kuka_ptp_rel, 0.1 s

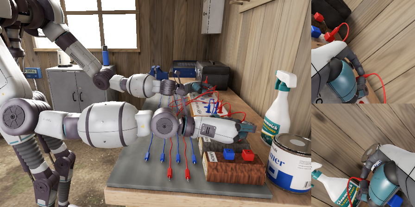R joints 40 20 -13 64 15 -13 93, 968 -324 115, 78 60 -18, 61 -79 0, 0, tips 26 46 133, 31 70 136, 9 56 77. L joints 42 10 -29 65 -47 -32 156, 969 125 97, 87 -47 -17, -48 -88 0, 0, tips 24 -47 133, 28 -70 137, 9 -56 78. Torso joints 566. Base. Camera 741 -882 377, -9 94 -33, 100 9 0

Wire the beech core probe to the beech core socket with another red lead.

R: PTP_REL {A1 -0.45, A2 -0.02, A3 0.29, A4 0.67, A5 -0.16, A6 -0.25, A7 0.00}
R: SET_thumb({thumb_x 0.6, thumb_y 1.6, thumb_z -0.9})
R: SET_index({index_x 1.2, index_y -2.0, index_z -1.4})
L: PTP_REL {A1 -0.31, A2 0.15, A3 0.00, A4 0.67, A5 0.27, A6 -0.26, A7 -0.32}
